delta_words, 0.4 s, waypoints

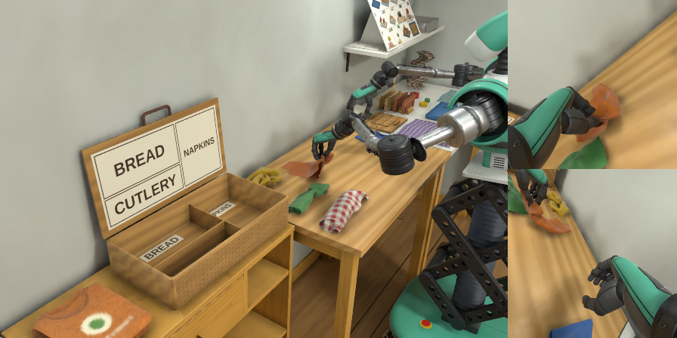R 443 751 1923, -2 100 0, -100 -2 2, 30, tips 15 24 124, 21 69 126, 4 69 125, -12 70 122, -27 72 109. L 260 815 1649, -6 100 5, 76 8 -64, 0, tips 14 -42 125, 20 -54 127, 4 -52 126, -13 -47 122, -28 -49 109. Base. Camera 1712, 0 46 89, 100 0 0

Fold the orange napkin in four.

R right 3 away 4 close 1t500499500i500501500m500500500r500500500l500500500 L left 21 up 60 away 21 tipnear 1 cw 4 open 1t505470486i500520492m501510495r500500500 B500500500
